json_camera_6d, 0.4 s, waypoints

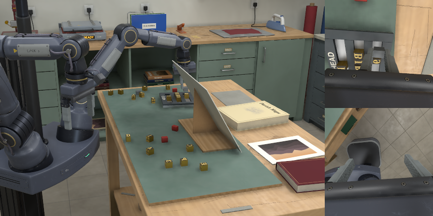R -256 33 1292, -1 93 36, -42 32 -85, 110. L 118 -111 2114, 8 93 36, 99 -12 7, 23. Base. Camera 1587, 0 -93 -36
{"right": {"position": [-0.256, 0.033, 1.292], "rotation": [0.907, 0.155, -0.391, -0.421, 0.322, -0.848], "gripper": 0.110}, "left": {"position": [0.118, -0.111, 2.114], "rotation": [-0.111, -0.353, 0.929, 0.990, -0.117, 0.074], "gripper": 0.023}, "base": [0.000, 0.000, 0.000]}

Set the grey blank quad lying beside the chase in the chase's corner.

{"right": {"position": [-0.257, 0.033, 1.292], "rotation": [0.907, 0.155, -0.392, -0.421, 0.323, -0.848], "gripper": 0.110}, "left": {"position": [0.116, -0.097, 2.120], "rotation": [-0.111, -0.342, 0.933, 0.990, -0.117, 0.075], "gripper": 0.000}, "base": [0.000, 0.000, 0.000]}
